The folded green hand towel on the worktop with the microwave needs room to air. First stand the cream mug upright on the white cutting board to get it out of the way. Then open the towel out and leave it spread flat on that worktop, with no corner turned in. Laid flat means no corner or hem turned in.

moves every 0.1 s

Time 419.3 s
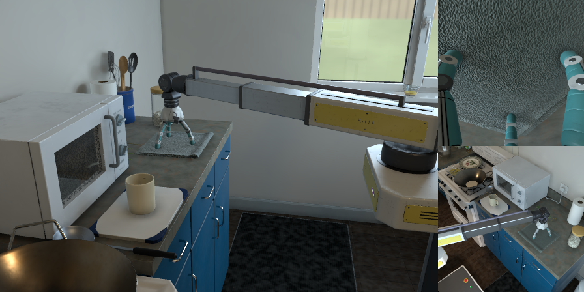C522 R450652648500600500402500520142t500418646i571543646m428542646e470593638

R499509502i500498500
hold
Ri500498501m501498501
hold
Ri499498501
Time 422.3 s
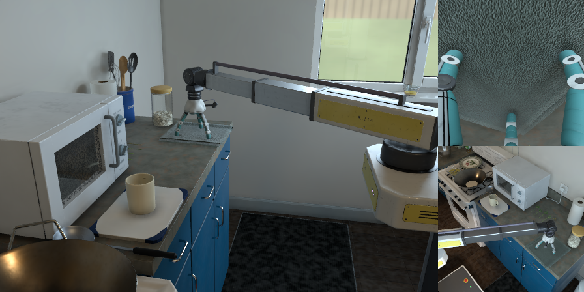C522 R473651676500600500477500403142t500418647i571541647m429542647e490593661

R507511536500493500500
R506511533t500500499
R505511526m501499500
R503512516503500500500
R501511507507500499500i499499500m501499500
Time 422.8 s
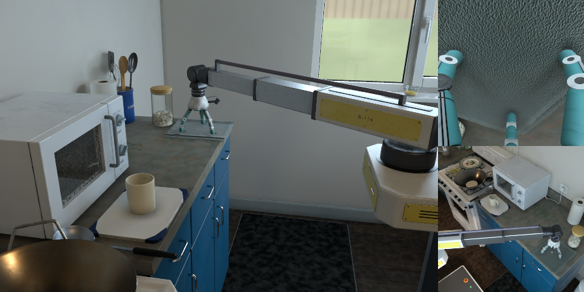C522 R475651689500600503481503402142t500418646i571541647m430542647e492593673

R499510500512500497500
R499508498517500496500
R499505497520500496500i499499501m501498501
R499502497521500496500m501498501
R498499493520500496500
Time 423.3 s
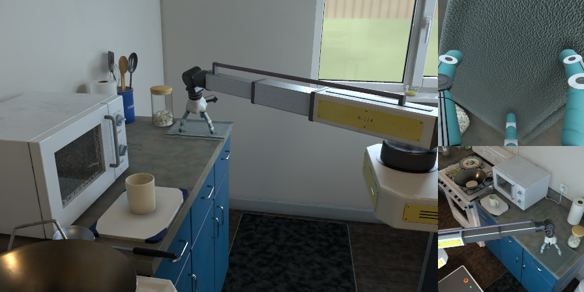C522 R475648688507594532482533407142t500418646i572541647m429541646e489593657

R497496486520500496500
R495496477516501497500
R493501469i500501500m500501500
R494507471i500501499
R495511478498500500500
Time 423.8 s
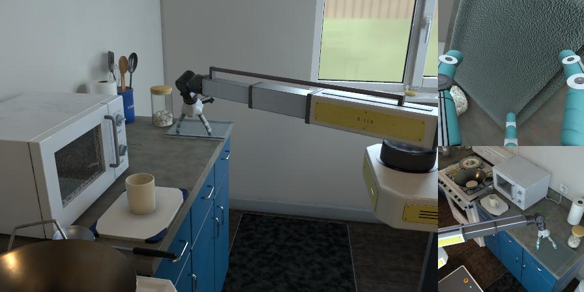C522 R473644676510587548482549415142t500418646i571540647m430541647e486593635

R497512487m499500500
R498511495498500501500i501501500
hold
hold
hold
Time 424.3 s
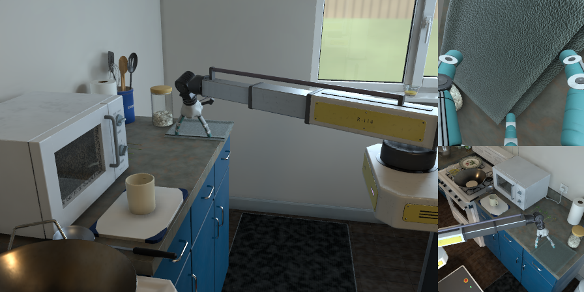C522 R472645672509588546482547413142t500418646i571541647m429541647e486593633

hold
hold
R500510502
R500512501
R500513501
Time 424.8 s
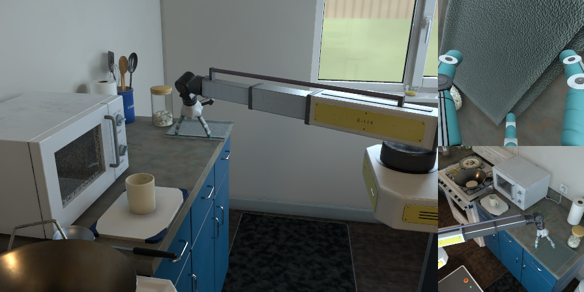C522 R472646672509588546482547413142t500418646i571541647m429541647e486593633

R500513501
R500513501
R500513501
R500514501
R500514501
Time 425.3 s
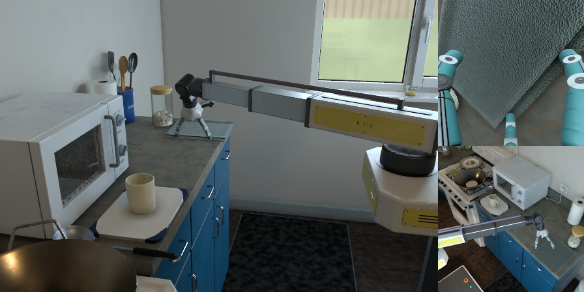C522 R472648672509588546482547413142t500418646i572540647m428540647e486596633

R499514502i499501500m501501500
R500509503e498499483
R500508504i498505500m502505500
Ri498507499
Rm503505500
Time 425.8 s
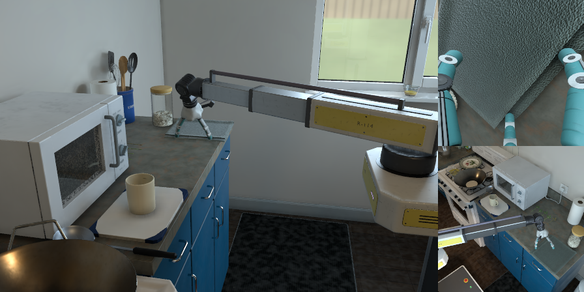C522 R472648672509589545482546413142t500418646i572539646m427539646e486596634

Ri497506500
R500509504i497506500m504505500
R500509508
R502510515500500500500
R503510522i496504501m505503501
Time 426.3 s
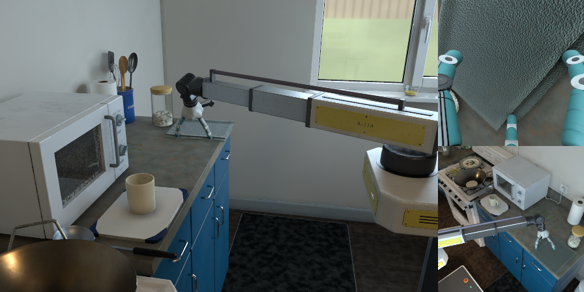C522 R473648675509590543482544412142t500418646i573544645m427544645e486596636

R504511530m505500502
R505511538501500500500i494499503m506499503
R506511541i493497503m506497503
R505511539502499500500i491495504m507496503
R504511534i491494505m507494504
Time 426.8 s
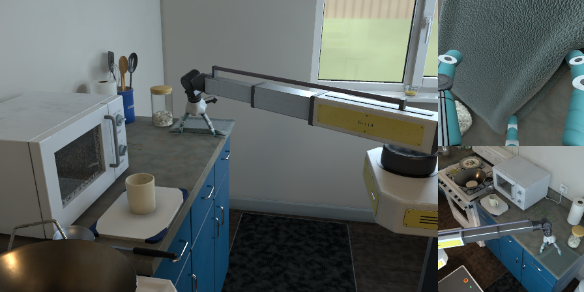C522 R475649688508592539482540410142t500418646i575547644m427546645e488596652

R503511527504500499500i490493505m507494504
R501511520i489492505m507494504
R500511513i488492505m508494504
Ri488493505
R499510508i488495505m509495504
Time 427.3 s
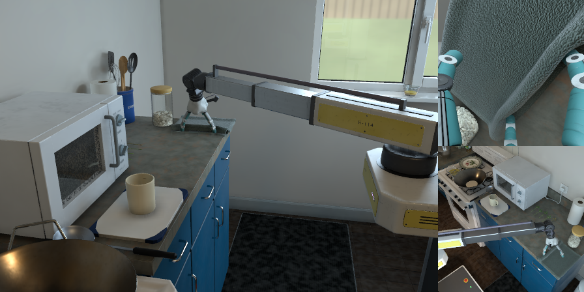C522 R477649694508592539482540410142t500418646i573540645m426541645e489596658

Ri488496505m510496504
Ri488497505m511497504
Rm511497505
R499510508i487498505m511498505
R500510512i487499505m512498505
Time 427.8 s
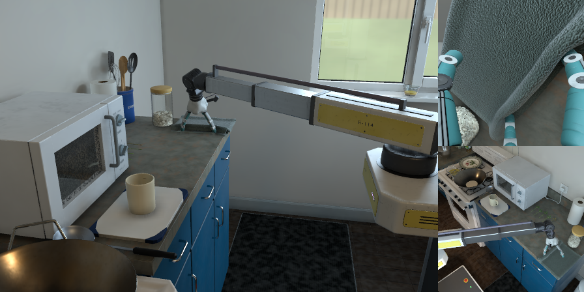C522 R477649694508592539482540410142t500418646i573539646m427540646e489596658

R501511518i487499504
R502512524503500500500i486499504m512499504
R503512530m512499504
R504512536503500499500i486499505
R504513540503500499500m512498504
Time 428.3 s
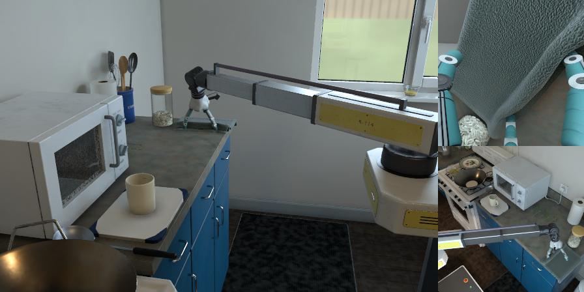C522 R478649703508592538482539410142t500418646i572541646m428541647e490596667

R504513542i486498505m513498504
R505513543503501500500i485497505
R505514543i484495505
R505514541504500499500m513496503
R504514536i483494505
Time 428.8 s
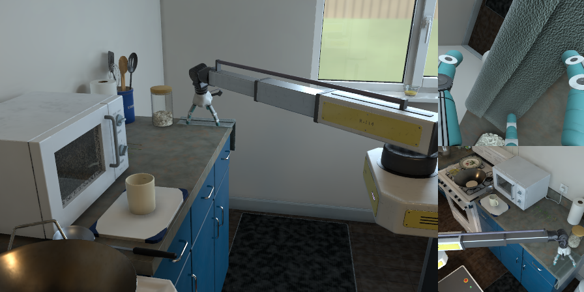C522 R481649720507594535482535408142t500418646i572544646m429543646e492596685

R503514532505500499500i484494506m513495504
R503514527i484493505
R502514521i484493506m512495505
R500514514
Ri484494505m513494505
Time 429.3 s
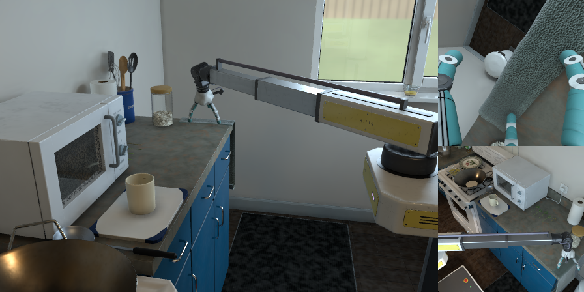C522 R483649728507594534482535408142t500418646i571541646m429542646e493596693

Ri484494505
R499514508
hold
Ri485496505
hold
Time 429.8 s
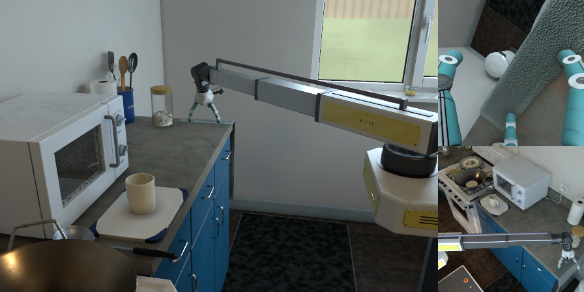C522 R483649729507593535482536408142t500418646i570539647m429540646e493596693

Ri485497505m512496505
R499514507504500500500m512497505
Ri486498504
hold
Rm512498504
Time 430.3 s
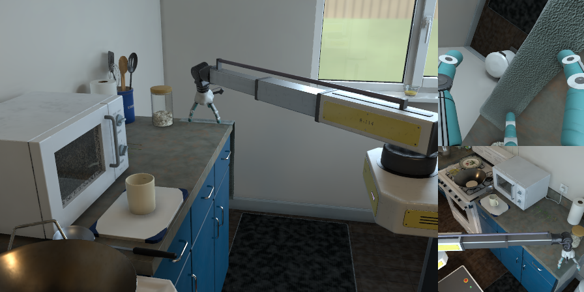C522 R483649729507593535482536408142t500418646i570539647m429540648e493596693

Ri486499504
Rm512499503
Ri487500504
hold
Rm511499503
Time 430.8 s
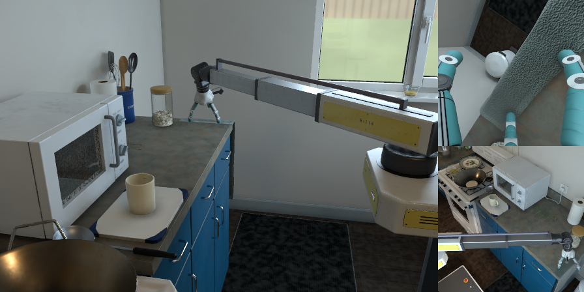C522 R483649729507593535482536408142t500418646i571540647m430540647e493596693

hold
Ri487501503m511500503
hold
hold
Rm511500503
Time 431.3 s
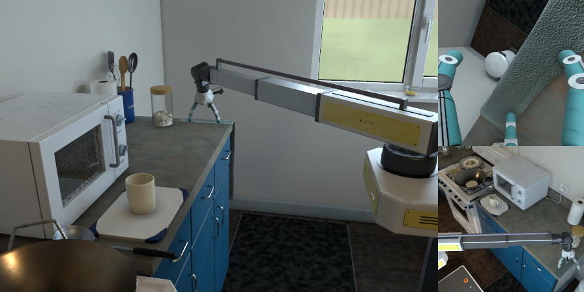C522 R483649729507593535482536408142t500418646i570540647m429540647e493596693

Ri488501503
hold
hold
hold
Ri488502503m510500503
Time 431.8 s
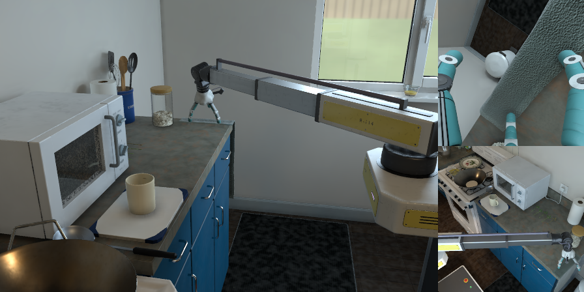C522 R483649729507593535482536408142t500418646i570540647m429541647e493596693

hold
Ri488502504
hold
Ri489502504
hold
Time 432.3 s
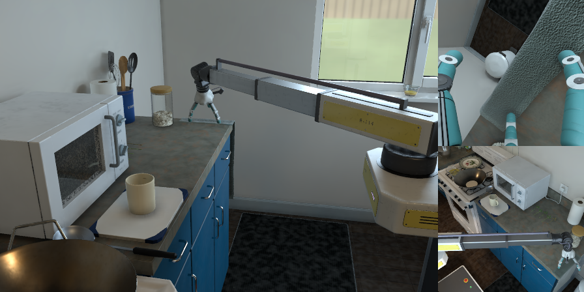C522 R483649729507593535482536408142t500418646i570541647m429541647e493596693

Ri489502503
hold
hold
Ri490502502
Ri490503502
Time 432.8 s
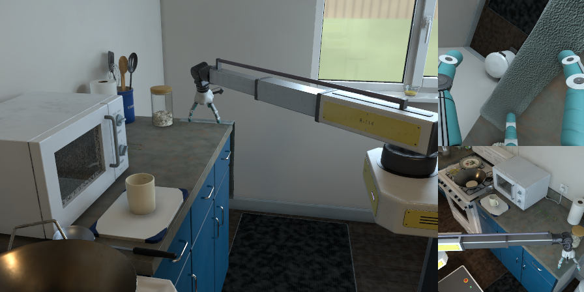C522 R483649729507594535482535408142t500418646i570540647m429541647e493596693

Rm510501504
hold
Ri490503502
R498514505
R497514502i491503502m510500503
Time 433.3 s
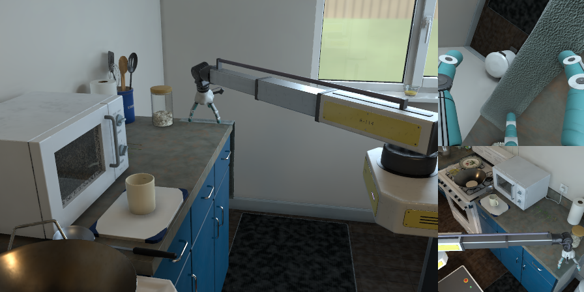C522 R483649729507594535482535408142t500418646i570541647m429541647e493596693

R496514498505500499500m509500502
R495513492506500499500i491503502
R495513486m509503502
R494512479505501499500i491507501m509505501
R491512473i493510500m508508500
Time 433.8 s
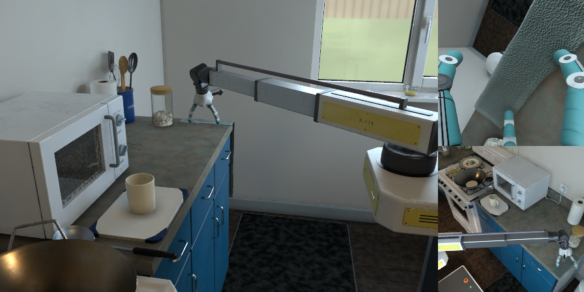C522 R482649723508592539482539410139t500418646i567534648m433534649e492596686

R489512469504500499500i495512500m506510500
R488512464i497514499m504512499
R488512460i498514499m502513499
R488512457503500500500i498514498m501513498
R487512455i498514498m501513498
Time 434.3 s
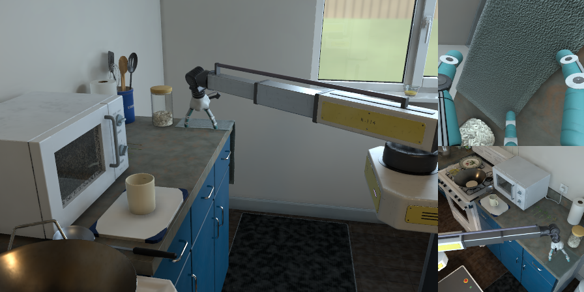C522 R478648704508591541482542411142t500418646i570538648m432539648e488596666

R485511453503500499500i497514498m501512498
R485511454503501499500i496513498m501510498
R485511454i496511498
R485511454503500500500m502507499
R486511455503500499500
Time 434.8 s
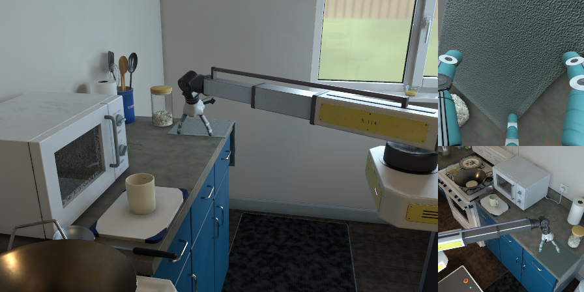C522 R473648681509590543482544412142t500418646i571545646m429545646e483596642

R488511456503500499500i495506500m502505500
R490511458i496504501m503504500
R491510459502500500500i496503501m503503500
R491510460502500500500i496503501m504503500
R492509460i495503500
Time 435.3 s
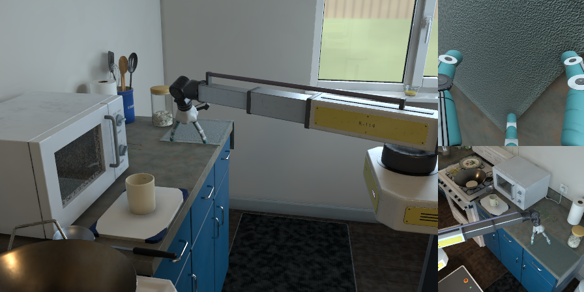C522 R467648658510588546483547413142t500418646i571543646m429542646e481596621

R493509461502500500500i495503500m503504500
R492508462i496504500m503504500
R493508463m503505500
R492507462502500500500i498506500
R489506458
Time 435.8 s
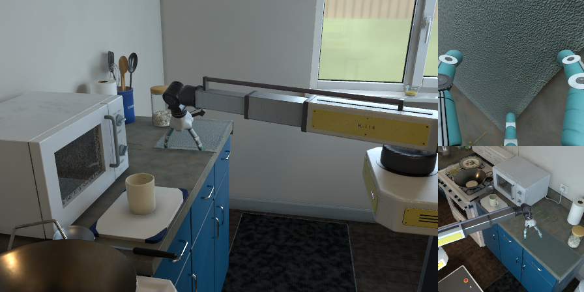C522 R464648640509588547483548414142t500418646i570539647m429540647e480596603

R487506456m503506500
R487506456502500500500i498508499
R488506457
R489506458
R489505460501500500500m502507499
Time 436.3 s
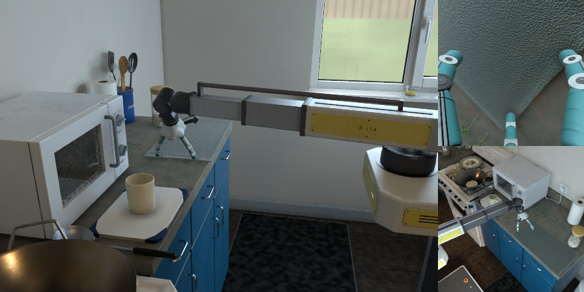C522 R458648615510587549483550415142t500418646i571540647m430540647e476596582

R488505459
R488504457502499499500m502507499
R489504458
R490504463502500500500i496508500m502507500
R492504470
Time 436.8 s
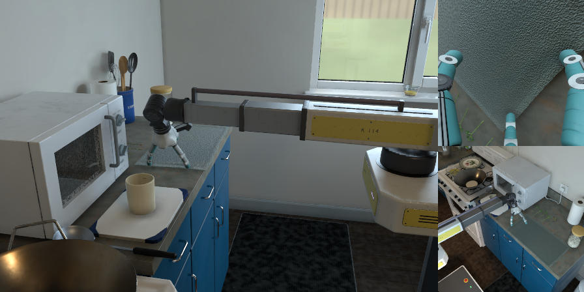C522 R454647597510586551484552416142t500418646i572541647m429540647e472596563

R493504477m502508500
R494504484i496509499
R496504492
R497503497i496510499m504509499
Rm504509498
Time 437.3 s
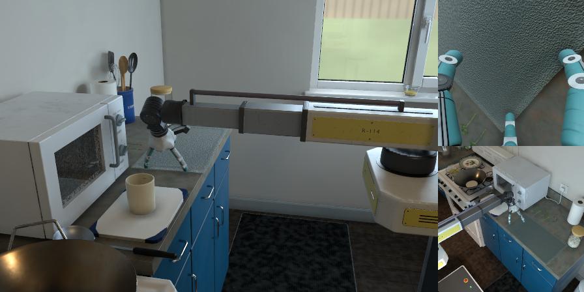C522 R452647590510586551484552416142t500418646i571540647m428540647e470596557

Rm504510498
Ri495510499
R498502500
R498497500m504508499e497494480
R498489500e497486480
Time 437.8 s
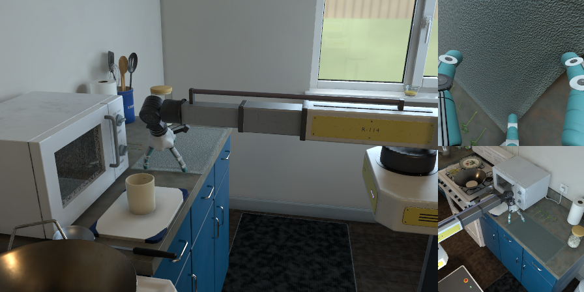C522 R452646589510586550484551416142t500418646i569547646m431547646e470595557

R499481500m503504500e497480480
R500474501i501497501m499497501e496477479
R500472501i503493501m497493501e496476479
R500474501i503492501m497493501e496477480
R500475501i502495500e497477481
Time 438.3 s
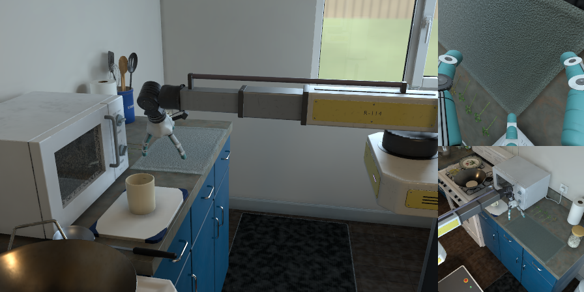C522 R452633589510584553484554417142t500418646i570543647m429542646e470583555

R500475502e496477482
R500475502i501499500e496477482
R500475501e497477482
R500476501e496477482
R500476501e496477482
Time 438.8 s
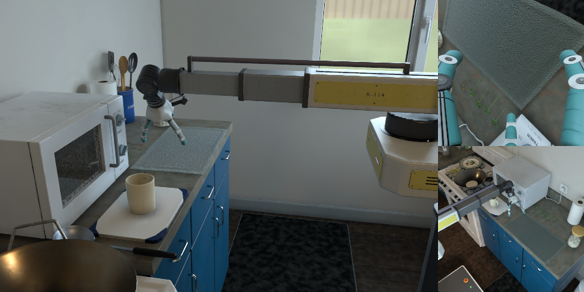C522 R452620589510584553484554417142t500418646i571541647m429541647e470571556

R500477502e496477483
R500480502e496477484
R500487502e496482485
R500495501e496491483
hold
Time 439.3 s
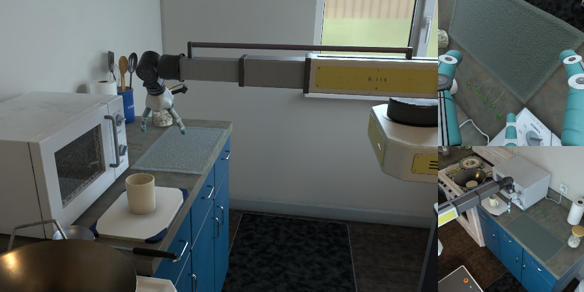C522 R452612590510585551484552416142t500418646i571541647m429541647e471561557

hold
hold
hold
hold
hold
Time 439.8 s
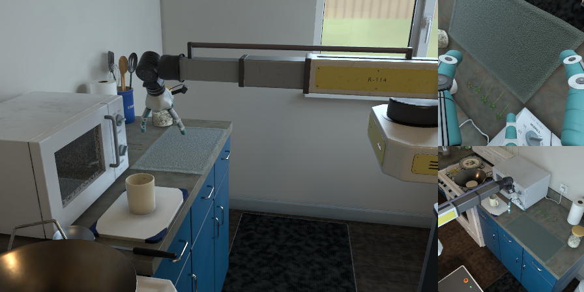C522 R452612589510585551484552416142t500418646i571541647m429541647e471561557

hold
hold
hold
hold
hold
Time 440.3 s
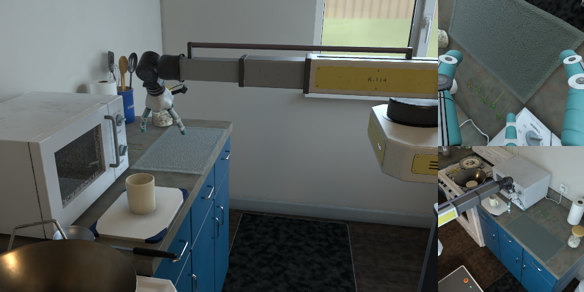C522 R452612589510585551484552416142t500418646i571541647m429541647e471561557

hold
hold
hold
hold
hold
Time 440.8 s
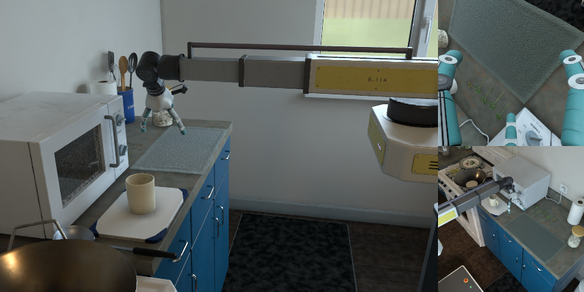C522 R452612589510585551484552416142t500418646i571541647m429541647e471561557

done
